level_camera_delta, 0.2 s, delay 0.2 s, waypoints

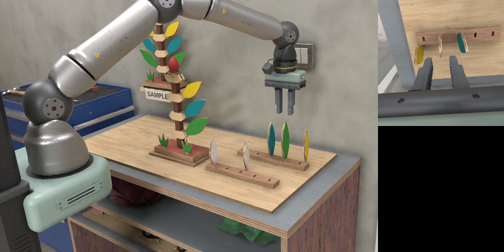R 258 401 1210, -1 100 0, -77 -1 64, 26. Base. Camera 593, -3 33 94, 100 8 0

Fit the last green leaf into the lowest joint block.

R501522501500500500500 B500500500
